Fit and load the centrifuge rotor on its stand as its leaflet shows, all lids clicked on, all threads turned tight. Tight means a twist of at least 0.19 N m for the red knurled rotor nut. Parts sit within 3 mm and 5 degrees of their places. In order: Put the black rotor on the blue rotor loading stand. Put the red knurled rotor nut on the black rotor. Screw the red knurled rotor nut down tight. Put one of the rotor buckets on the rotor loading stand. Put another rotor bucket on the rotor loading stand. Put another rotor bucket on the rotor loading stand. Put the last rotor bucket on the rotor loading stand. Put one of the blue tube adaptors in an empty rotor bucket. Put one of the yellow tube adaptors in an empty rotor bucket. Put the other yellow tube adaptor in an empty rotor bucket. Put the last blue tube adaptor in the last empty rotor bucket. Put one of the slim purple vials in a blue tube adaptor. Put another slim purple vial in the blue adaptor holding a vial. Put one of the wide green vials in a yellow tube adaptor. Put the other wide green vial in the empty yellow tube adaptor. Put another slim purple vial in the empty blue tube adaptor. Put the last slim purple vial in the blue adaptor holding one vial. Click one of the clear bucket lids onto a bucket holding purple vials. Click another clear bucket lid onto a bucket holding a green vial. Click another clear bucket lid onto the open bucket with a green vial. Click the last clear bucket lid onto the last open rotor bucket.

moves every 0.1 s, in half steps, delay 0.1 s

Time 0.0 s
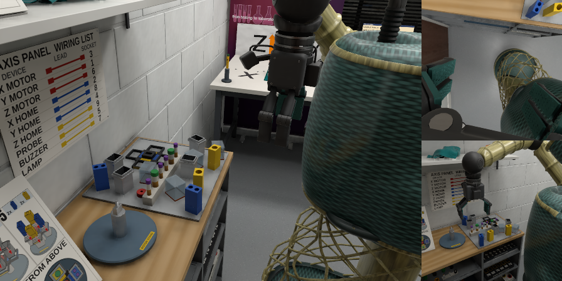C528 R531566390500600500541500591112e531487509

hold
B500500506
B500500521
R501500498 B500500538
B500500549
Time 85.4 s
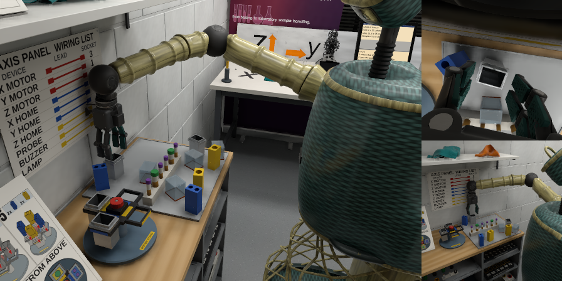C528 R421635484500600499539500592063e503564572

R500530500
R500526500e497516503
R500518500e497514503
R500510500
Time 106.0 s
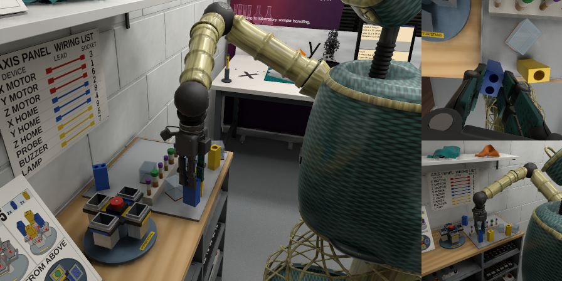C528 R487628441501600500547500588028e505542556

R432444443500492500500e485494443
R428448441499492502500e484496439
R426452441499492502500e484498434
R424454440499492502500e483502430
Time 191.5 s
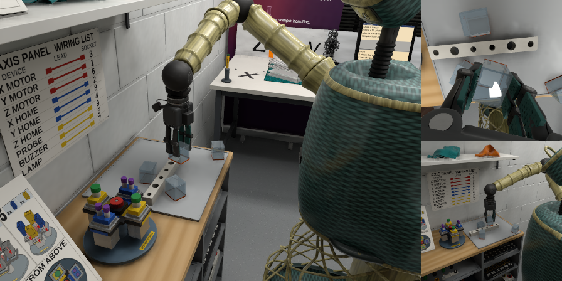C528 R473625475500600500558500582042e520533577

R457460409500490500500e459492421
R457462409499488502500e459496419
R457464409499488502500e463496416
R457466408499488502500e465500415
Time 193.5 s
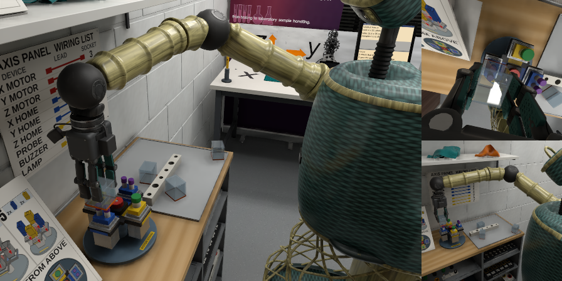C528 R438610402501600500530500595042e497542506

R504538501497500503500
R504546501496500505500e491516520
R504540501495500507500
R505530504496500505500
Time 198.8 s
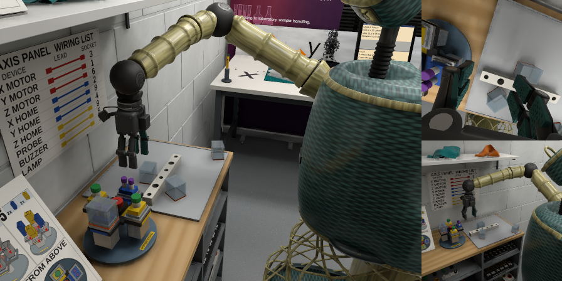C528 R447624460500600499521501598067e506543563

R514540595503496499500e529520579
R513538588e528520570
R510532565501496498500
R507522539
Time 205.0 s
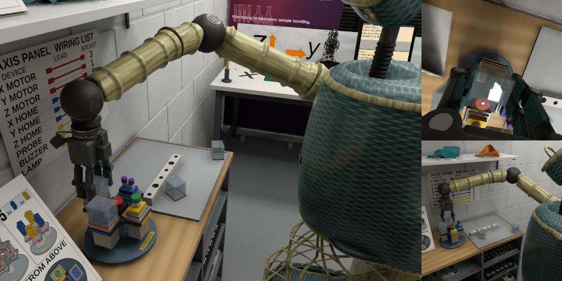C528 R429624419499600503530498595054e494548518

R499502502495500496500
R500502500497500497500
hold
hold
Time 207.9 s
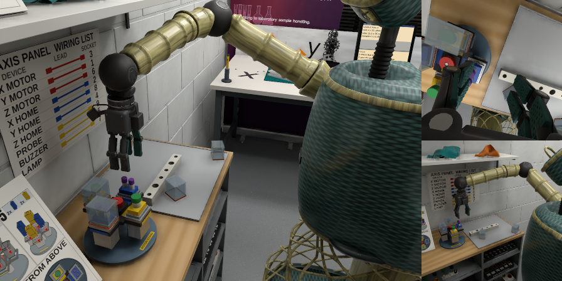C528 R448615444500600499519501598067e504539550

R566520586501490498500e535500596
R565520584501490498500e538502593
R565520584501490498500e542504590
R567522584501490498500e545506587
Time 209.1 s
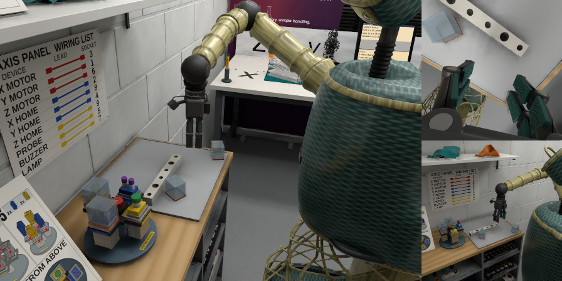C528 R489628497500600499497501600067e534544603

R565520584503490499500e581528575
R563520583503490499500e584532572
R562520576501490498500e585534565
R547514558501492498500e566526548
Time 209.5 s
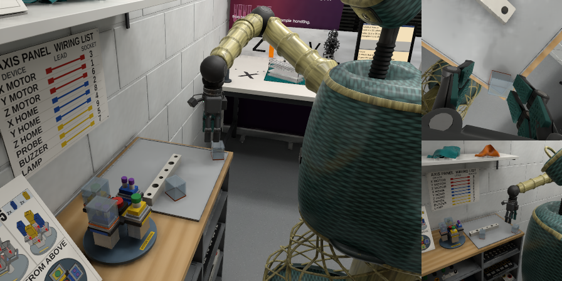C528 R503632514500600499489501599067e552551619

R529510536e542518530
R513506516
hold
hold
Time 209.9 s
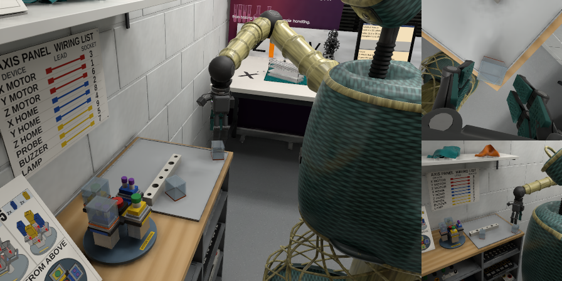C528 R508634521500600500487501599067e563555627

hold
R500510500
R500522500
R500540500500498500500
R500554500
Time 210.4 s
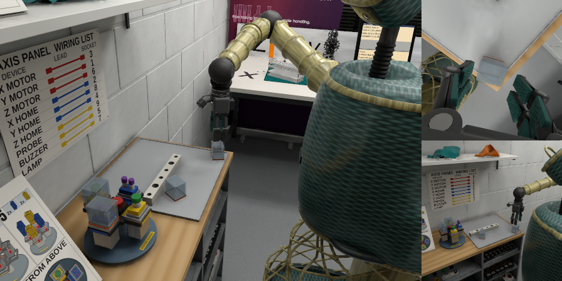C528 R508637522500600500487500599067e561557627

R500552500e485526501
R500542500e487524501
R501530498e491516501
R501520498
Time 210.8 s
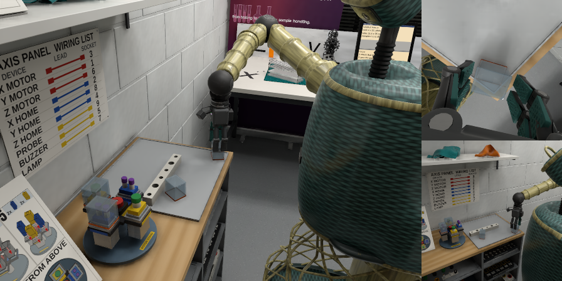C528 R508647522501600500486500599067e559560627

hold
hold
R500500500500500500479
hold
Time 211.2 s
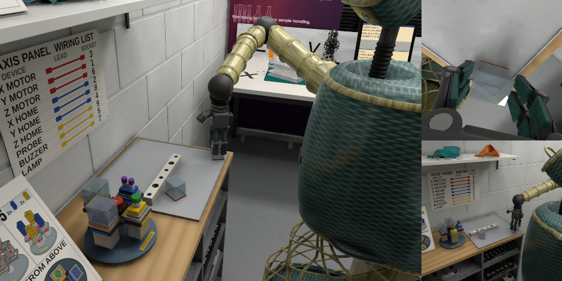C528 R508649521500600500486500599067e558562627

hold
hold
hold
hold
R498484499
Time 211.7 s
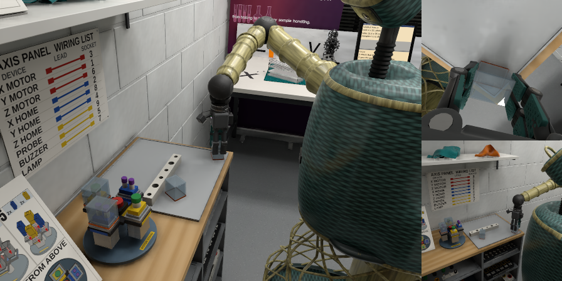C528 R508649522500600500486500599054e558562627

R497466497
R494450483500502500500e496474488
R484444462500504500500e474466473
R470452436500508500500e443458451
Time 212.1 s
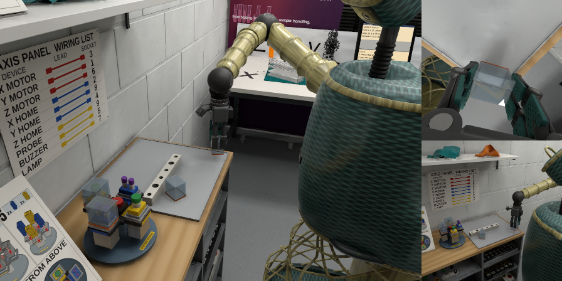C528 R507641519500600499487501599054e559558626

R459462415500510500500e419456432
R454470404500510500500e411460423
R455472402500510500500e415464418
R456474405499512502500e424468417
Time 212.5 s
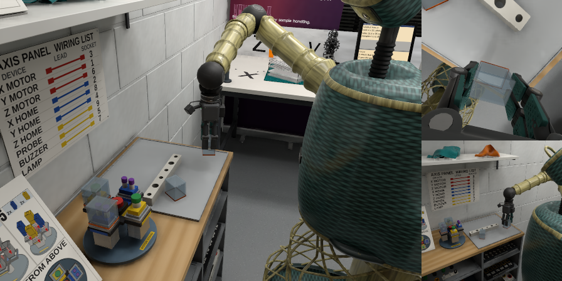C528 R497633498501600501495500600054e538547608

R454472404497512501500e431470415
R452472404497510501500e435474416
R454472404499510502500e439476411
R454472404499512502500e445478412
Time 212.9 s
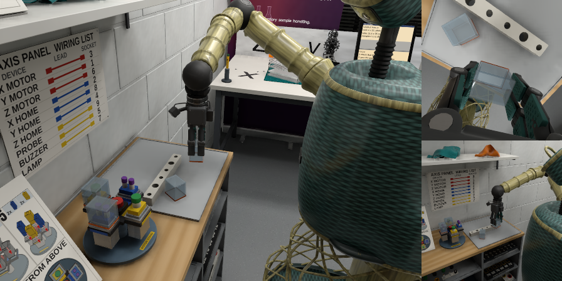C528 R487627478500600500504500600054e523540588

R454472404498512499500e450480411
R454472404498510499500e454482411
R454472404499510502500e458484410
R454472404499512502500e461486409
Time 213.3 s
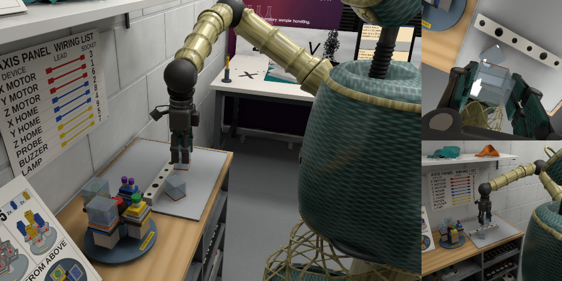C528 R478621459501600500511500599054e515537573

R454470404499512502500e465488408
R454472404499510502500e469492410
R455472407499510502500e472494407
R454472406499512502500e477494406
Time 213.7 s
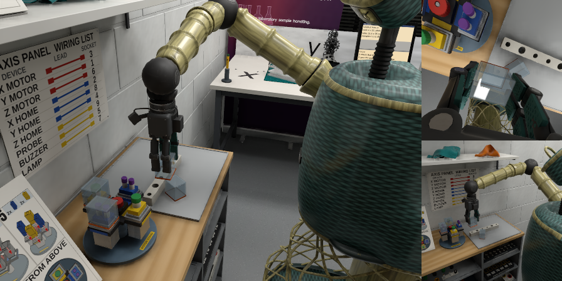C528 R467614436501600500520499598054e506534547

R454472404499512502500e479496405
R455472407499510502500e481500406
R459476415499510502500e486502412
R471492440
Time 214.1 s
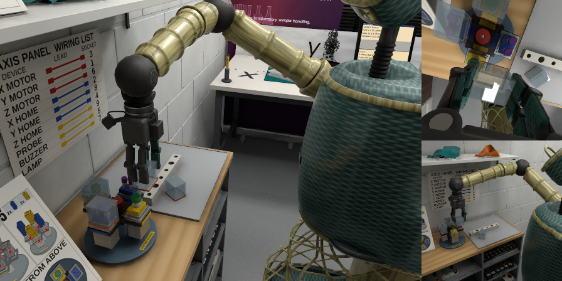C528 R459609418501600500527499596054e502534531

R483508466499504502500
R491510488
hold
hold
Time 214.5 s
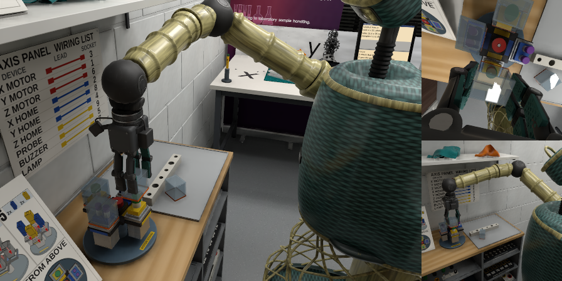C528 R456610411501600500530500595054e501535521

hold
R500518500501500498500
R498536499500500496500e488524498
R497544497500500494500e483532494
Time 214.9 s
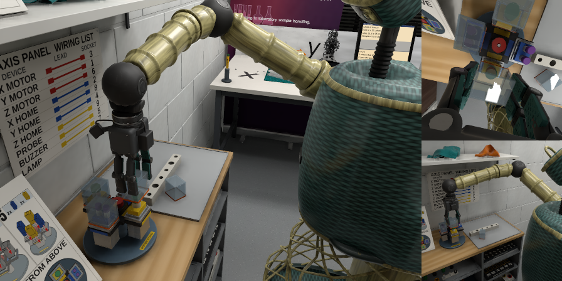C528 R456614411502600500530499595054e499538521

R496540499503500492500e484530490
R496530499502500494500
R497522497501500496500
R498514499
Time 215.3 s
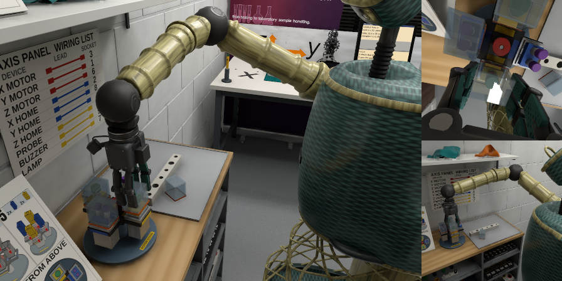C528 R455621410507600501530497595054e497543519

R500510500
R504504501
R506502502
R508500503
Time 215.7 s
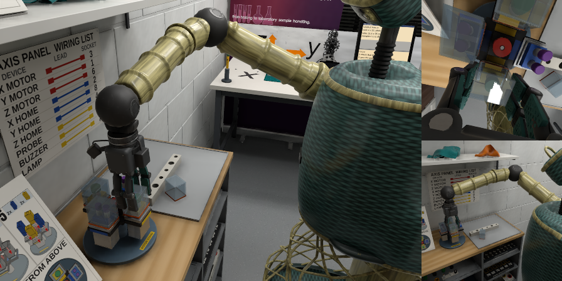C528 R455622411507600501530497595054e497543519

R508500503
R506502502
R506506502500500500500
R504508501499500502500
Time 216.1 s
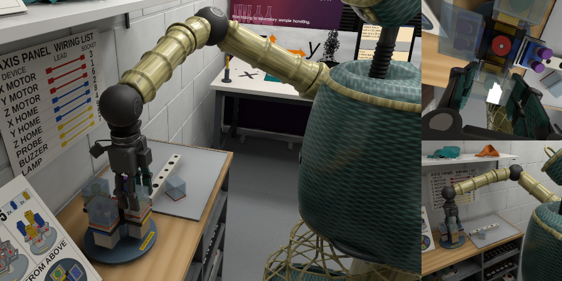C528 R456623411505600501530498596054e497542520

R504506501499502504500
R502502501498502506500
R500502500498500506500
hold
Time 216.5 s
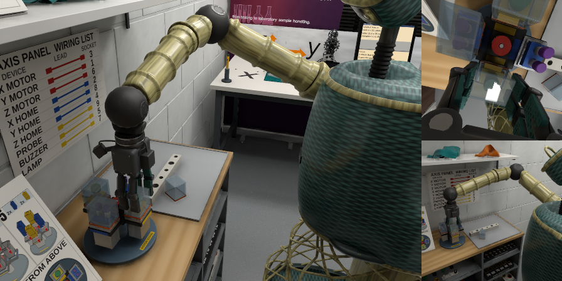C528 R456624411501600499530500595054e498541521

hold
R500508500e496510500
R500516500
R500522500
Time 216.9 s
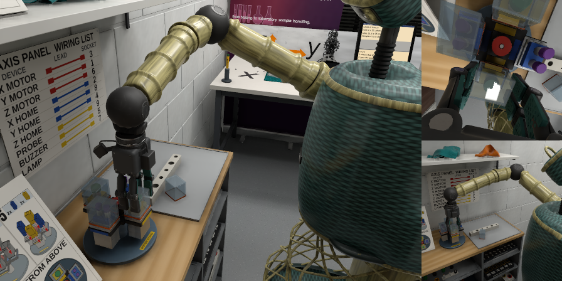C528 R456624411500600499530501595054e498541522

R500526500
hold
R498524499
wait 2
R498512499
R498500499501500498510
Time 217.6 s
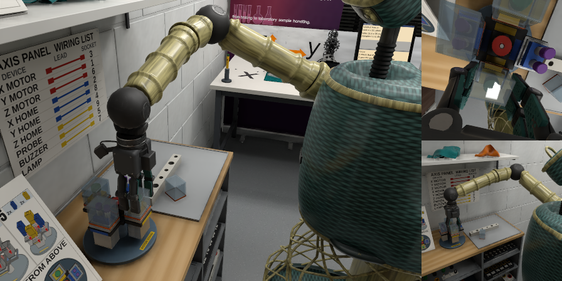C528 R456624411500600499530501595054e498541521

R498498499500500500507
hold
hold
hold
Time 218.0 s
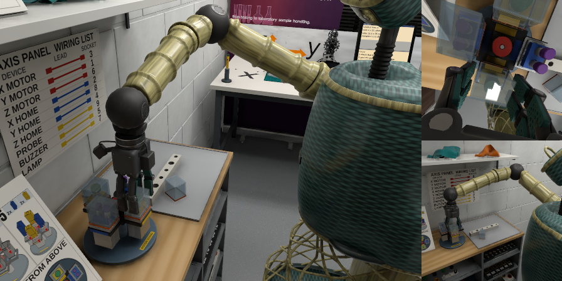C528 R456624411500600499530500595061e498541521

hold
R502484501e499500504
R502466501e503492503
R500448500e510480502
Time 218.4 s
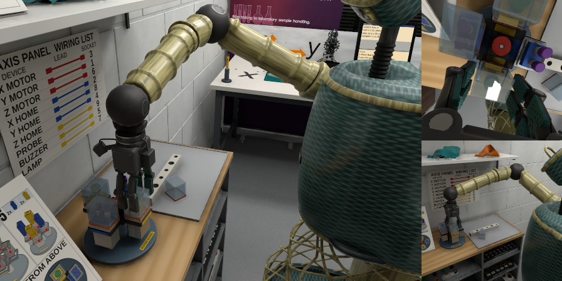C528 R456621411500600499530501595061e498541522

R502442505500498500500e511478504
R510454525500484500500e510484529
R520478550500470500506e508494554
R521502563500464500500e505506568
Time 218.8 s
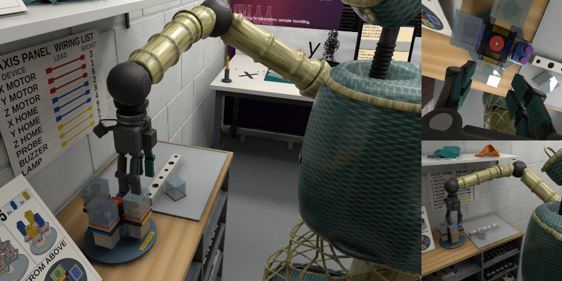C528 R457611415500600499522501597061e500536525

R523518564501464498500e502514569
R524526562501464498500e503518567
R522526561500462500500e504520565
R521526563500462500500e506522566
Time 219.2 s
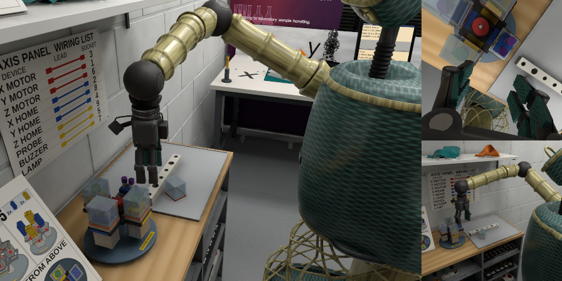C528 R463616430500600499491501600067e502540544

R523530564503464499500e506524564
R524534562503464499500e507526562
R522534561500464500500e509528563
R523536564500464500500e511530564
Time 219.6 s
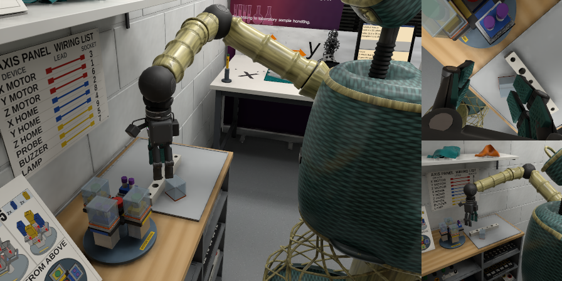C528 R468623444500600499464501593067e503545558

R523538564500464500500e513530562
R523540560503464499500e513530558
R522536555503466499500e513528552
R516526542500474500500e513520541
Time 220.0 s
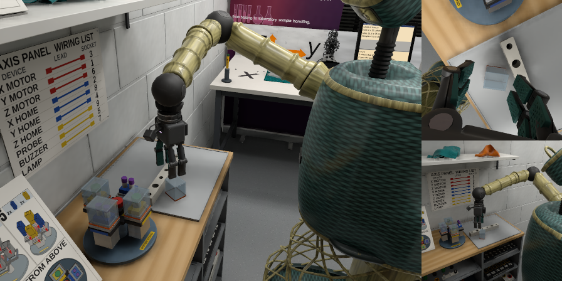C528 R473631457500600500440500580067e506552571

R511518528500484500500e509514527
R504510512
hold
hold
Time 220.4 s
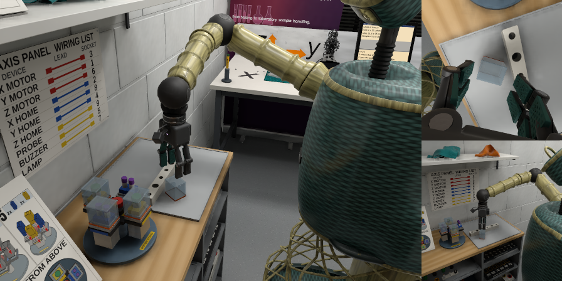C528 R474634461500600499435500576067e508554575

hold
R500510500
R500522500
R500542500e490522498
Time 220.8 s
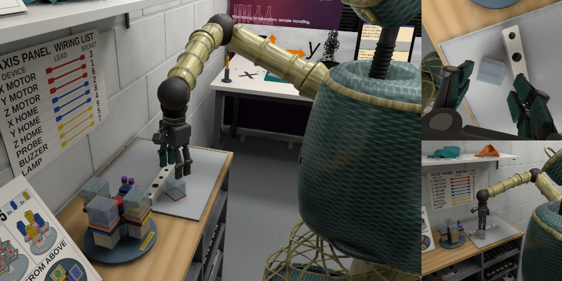C528 R474636461500600500435500576067e507555575

R501554498e486530497
R500554500e489526496
R500542500e492522499
R500528500
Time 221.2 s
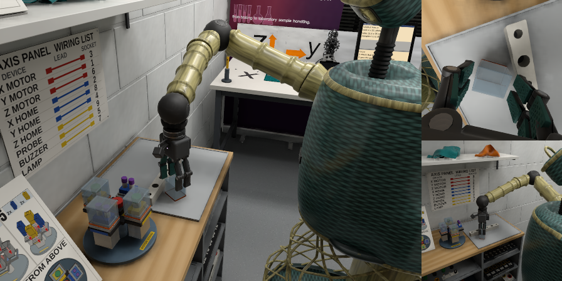C528 R474647461500600500435500576067e505560574

R500520500
R500510500
hold
hold
